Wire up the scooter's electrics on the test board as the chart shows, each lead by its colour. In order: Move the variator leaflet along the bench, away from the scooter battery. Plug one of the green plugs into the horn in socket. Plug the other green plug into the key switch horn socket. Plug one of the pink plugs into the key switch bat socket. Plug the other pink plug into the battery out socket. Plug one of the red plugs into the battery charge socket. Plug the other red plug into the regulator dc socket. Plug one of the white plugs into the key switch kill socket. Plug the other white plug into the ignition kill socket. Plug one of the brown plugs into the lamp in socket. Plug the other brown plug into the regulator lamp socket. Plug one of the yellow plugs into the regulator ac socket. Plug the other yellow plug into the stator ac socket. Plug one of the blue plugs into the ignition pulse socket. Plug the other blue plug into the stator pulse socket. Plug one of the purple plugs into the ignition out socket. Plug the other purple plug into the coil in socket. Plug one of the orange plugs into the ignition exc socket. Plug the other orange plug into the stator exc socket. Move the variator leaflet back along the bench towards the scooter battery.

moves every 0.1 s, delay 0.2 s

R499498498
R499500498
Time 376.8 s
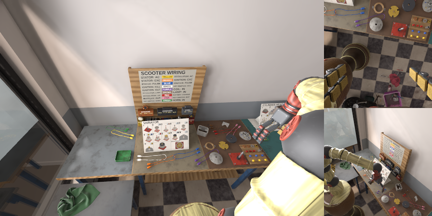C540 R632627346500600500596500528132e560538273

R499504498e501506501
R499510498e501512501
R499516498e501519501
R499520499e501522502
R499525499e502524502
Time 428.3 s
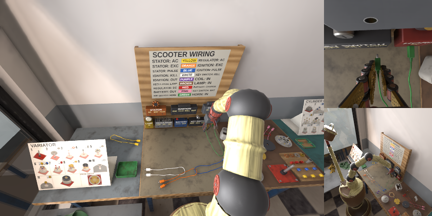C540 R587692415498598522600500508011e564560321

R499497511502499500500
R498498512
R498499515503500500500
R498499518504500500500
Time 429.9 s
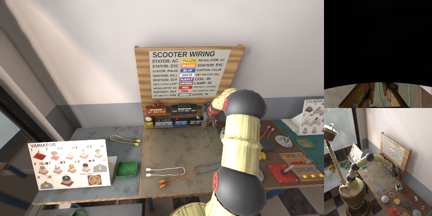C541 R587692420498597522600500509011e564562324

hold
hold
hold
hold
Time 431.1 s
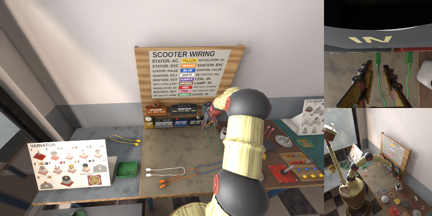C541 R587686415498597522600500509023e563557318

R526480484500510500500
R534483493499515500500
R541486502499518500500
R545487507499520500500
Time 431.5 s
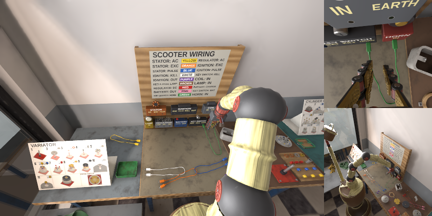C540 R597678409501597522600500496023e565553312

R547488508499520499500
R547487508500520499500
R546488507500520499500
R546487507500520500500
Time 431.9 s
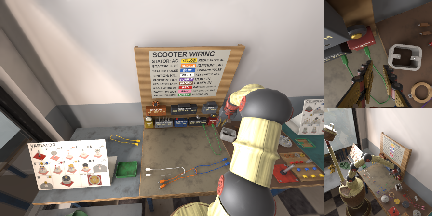C541 R615674412506598520595500469023e571556314

R546487508500520500500
R546488508500520499500
R546488508500520499500
R543488507500519499500
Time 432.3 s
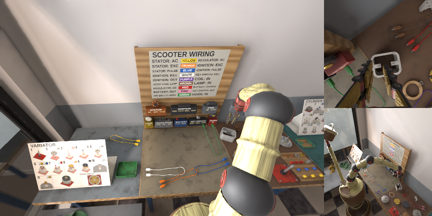C541 R636669416512598517581500441023e579561319

R538489506500517499500
R529491504500513499500
R519493503500509500500
R511495501
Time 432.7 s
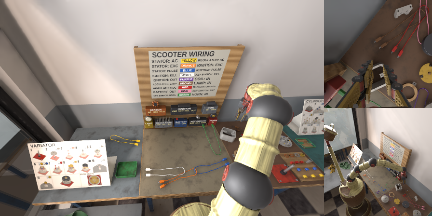C541 R649666419515598513568500426023e585568323

R504497499500502499500
hold
hold
hold
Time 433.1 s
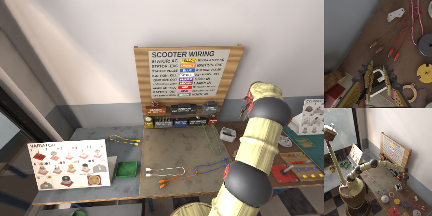C541 R652665419516598513564499423023e587569324

hold
B499496500
B498490500
B496481500
B494474500
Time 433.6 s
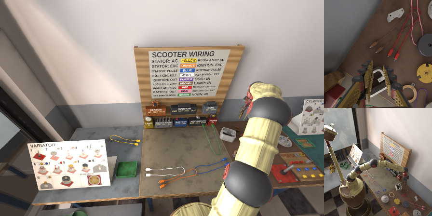C541 R652665419516598513564499423023e589569325

B492466500
B491460500
B490454500
B489450500
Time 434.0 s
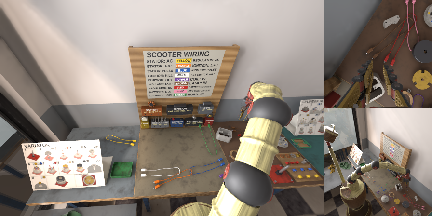C541 R653665419516598513564499423023e590570325

B488447500
B487444500
B487443500
B487443500
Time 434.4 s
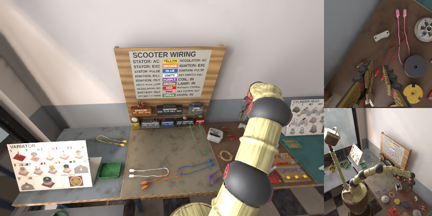C541 R652666419516598513564499423023e590570325

B488445500
B488447500
B489450500
B490455500
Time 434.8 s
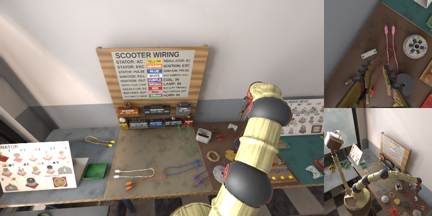C541 R652666419516598513564499423023e589569325

B491461500
B492468500
B494475500
B496483500
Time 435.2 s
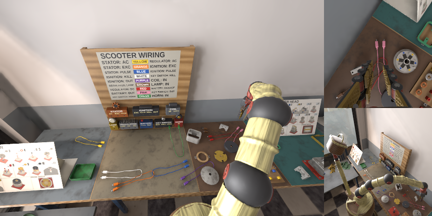C541 R651666419516598513564499423023e587569324

B498491500
hold
hold
hold
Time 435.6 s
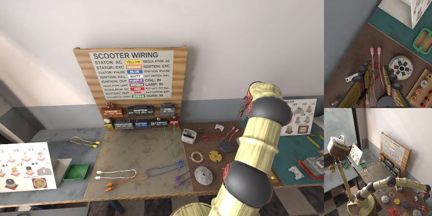C541 R651666419516598513564499423023e586569324

hold
R501500499
R502504500
R503510501500501500500
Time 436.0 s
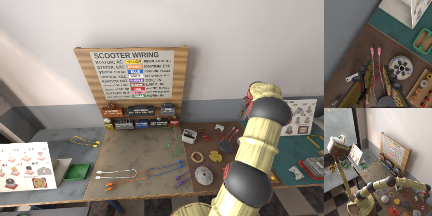C541 R652666419516598513564499423023e587570325

R508522503500502500500
R513532506500503500500
R516538507500503500500
R515536508501503500500
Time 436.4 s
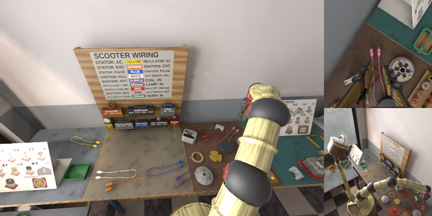C541 R655674421516598512562499422023e590575328

R510527505
R506516502
R503505500
hold
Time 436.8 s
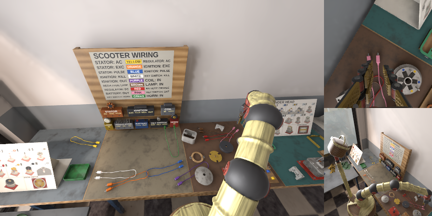C541 R660686424516598512560500420023e594584332

hold
R499498499500501500500
hold
hold
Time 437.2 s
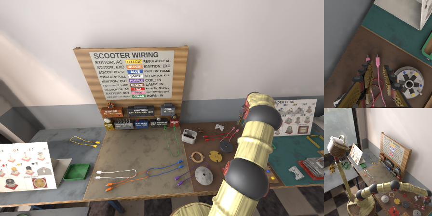C541 R660687424516598512560500420023e594585333

hold
R499505498
R499514498
R498527498
R499534499
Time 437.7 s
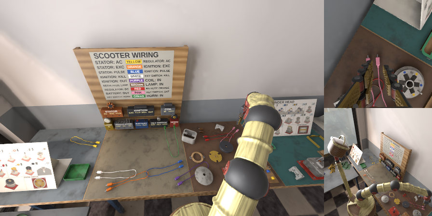C541 R660688424516598512560500420023e595586333

R498536499
R499532499
R498524499
R499517499
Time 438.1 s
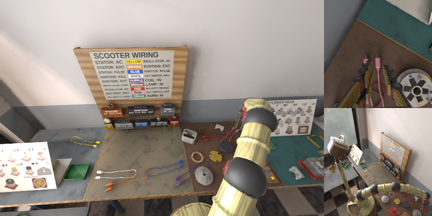C541 R660704424516598511559500420023e596592336

R499510498
R499506498
R500503498
hold
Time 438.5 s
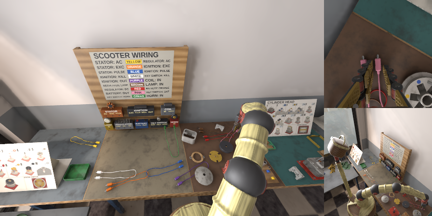C541 R660709424516598512559500420023e597595337

hold
R499503498500500499477
hold
hold
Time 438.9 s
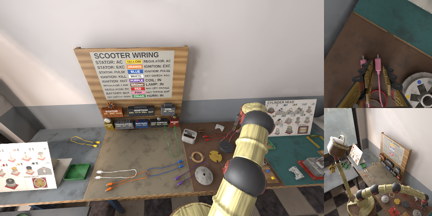C540 R660709425516598512560500420023e598595337

hold
hold
hold
hold
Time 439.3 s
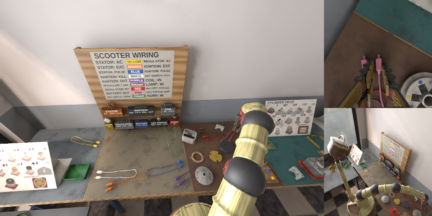C541 R660709425516598513559501420013e597595337

hold
hold
hold
R500502496499500500500
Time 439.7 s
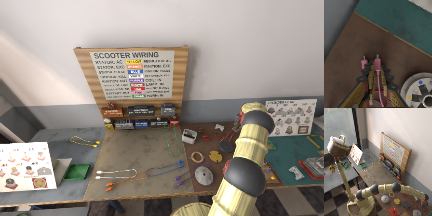C541 R660709425516598513559501420012e597595337

hold
hold
hold
R500498497
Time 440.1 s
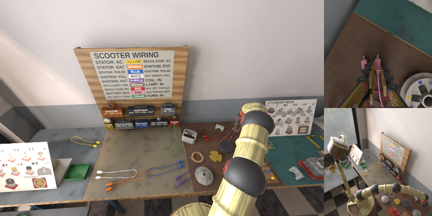C541 R660709425516598513559501420011e597595337

R500493497
R499482497
R499467498
R498453497500499500500
R497445496500498500500
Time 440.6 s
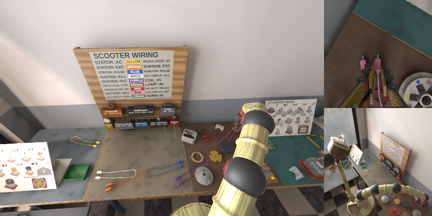C541 R660706424516598512559500420011e596592335

R497441495500496500500
R497439495500495500500
R497439494499495500500
R497438493499495500500
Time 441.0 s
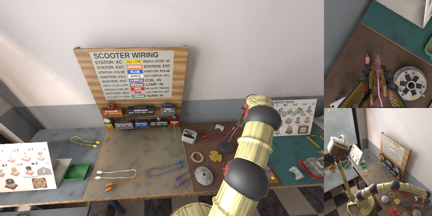C541 R659685423516598513562500422011e593580330

R496439492500495500500
R494439491500495500500
R490440488500495500500
R487441486500495500500
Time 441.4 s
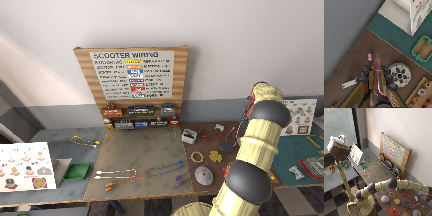C541 R658661421516598514568500426011e589570324

R484443483500495500500
R482444482499494501500
R481444481499494501500
R481445481500495500500
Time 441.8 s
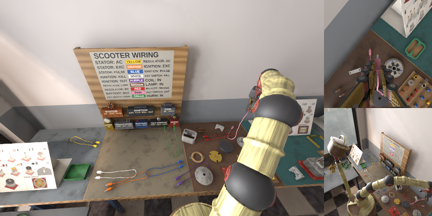C541 R653639415515598516573500431011e584560316

R480445481500495500500
R479445480500495500500
R477446479499495501500
R475449478499495501500
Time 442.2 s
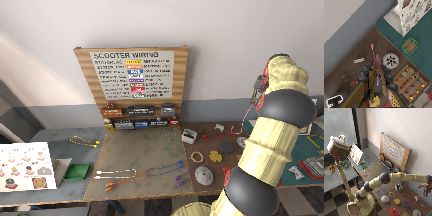C541 R646617408514598517578500437011e578551308

R472451476500494500500
R470453474500494500500
R467454473500495500500
R467455473499495501500
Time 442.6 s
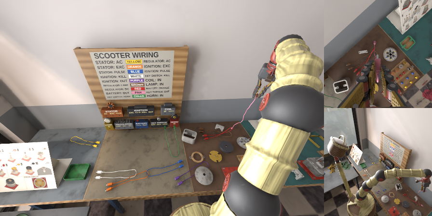C541 R636598400513598518582500443011e570543298

R467456473499495501500
R468457474500495501500
R470461476500495500500
R474466479500496500500
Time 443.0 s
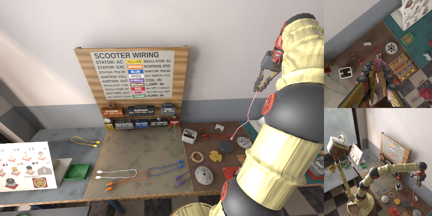C540 R623580389511598518586500449011e563537288

R481475484499497500500
R488483490
R494492495499499501500
hold
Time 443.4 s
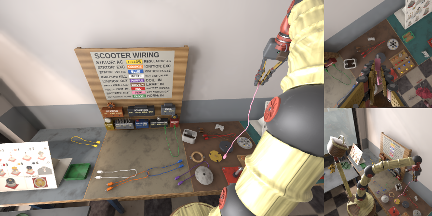C540 R615568382511598519589499454011e559535283

hold
R499498498
hold
hold
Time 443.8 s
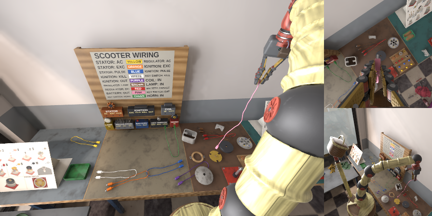C540 R614568382510598518589500454011e559535283

hold
hold
hold
hold
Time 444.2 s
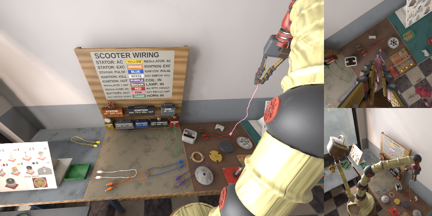C540 R614567382510598518589500454011e559535283

hold
hold
hold
hold
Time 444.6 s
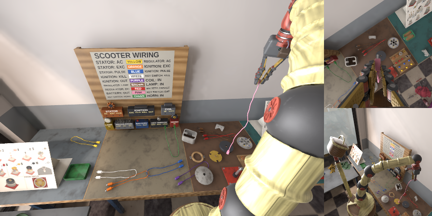C540 R614568382510598518589500454011e559535283

hold
hold
hold
hold
